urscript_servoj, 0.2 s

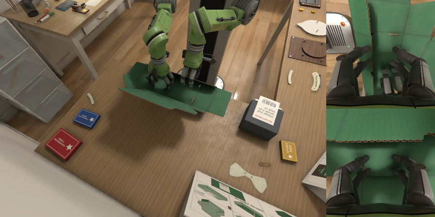R joints -18 -2 36 67 137 125 65, 485 -62 817, 0 1 -100, 0 100 1, 50, tips 18 -33 146, 18 33 147, -18 34 147, -18 -33 146. L joints -21 -18 42 88 130 129 -26, 447 72 869, 17 0 -98, 98 0 17, 48, tips 18 33 146, 18 -30 146, -18 -31 146, -18 33 146. Torso joints 749. Base. Camera 946 219 1463, -45 -27 -85, -44 90 -6
servoj([-0.3196, -0.0273, 0.6207, 1.1613, 2.3858, 2.1762, 1.1316]) # right
rq_move(154) # right
set_thumb([0.018, -0.033, 0.146]) # right
set_index([0.018, 0.033, 0.147]) # right
set_middle([-0.018, 0.034, 0.147]) # right
set_ring([-0.018, -0.033, 0.146]) # right
servoj([-0.3704, -0.3063, 0.7268, 1.5324, 2.2741, 2.2451, -0.4495]) # left
rq_move(159) # left
set_thumb([0.018, 0.033, 0.146]) # left
set_index([0.018, -0.030, 0.146]) # left
set_middle([-0.018, -0.031, 0.146]) # left
set_ring([-0.018, 0.033, 0.146]) # left
set_torso([0.749])
set_base([0.000, 0.000, 0.0000])

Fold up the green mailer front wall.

servoj([-0.3215, -0.0258, 0.6019, 1.1537, 2.3942, 2.1509, 1.1409]) # right
rq_move(145) # right
set_index([0.018, 0.037, 0.148]) # right
set_middle([-0.018, 0.032, 0.147]) # right
set_ring([-0.018, -0.035, 0.147]) # right
servoj([-0.3216, -0.3392, 0.8606, 1.5256, 2.1711, 2.4010, -0.6060]) # left
rq_move(164) # left
set_thumb([0.018, 0.034, 0.147]) # left
set_index([0.018, -0.028, 0.146]) # left
set_middle([-0.018, -0.026, 0.146]) # left
set_ring([-0.018, 0.033, 0.147]) # left
set_base([0.000, 0.000, -0.0002])
